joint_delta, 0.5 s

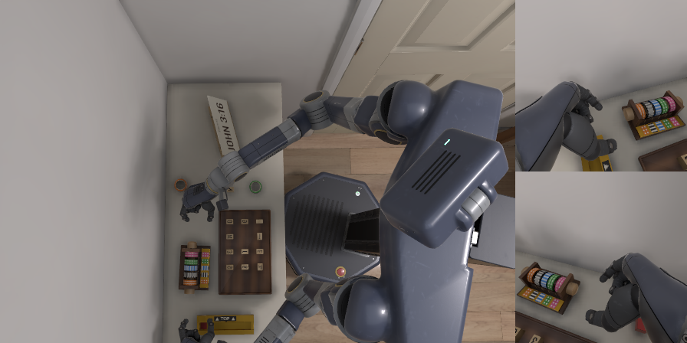R joints 14 36 -63 79 35 -47 44, 509 115 119, -13 55 -83, 97 25 1, 33, tips 15 14 125, 15 81 126, 6 43 74, -10 40 66, -21 39 60. L joints 33 19 27 87 39 -94 -26, 431 406 118, 15 -54 -83, -96 -26 0, 35, tips 15 -13 125, 15 -82 126, 6 -43 75, -10 -40 66, -21 -39 60. Torso joints 660. Base. Camera 322 128 1405, 4 -15 -99, -97 -24 0

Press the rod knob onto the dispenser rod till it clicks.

R534513499584477398510515t500490500i500510500m500500500r500500500l500500500 L528525497557473432504514t500510500i501492500m500500500r500500500l500500500 B500500500
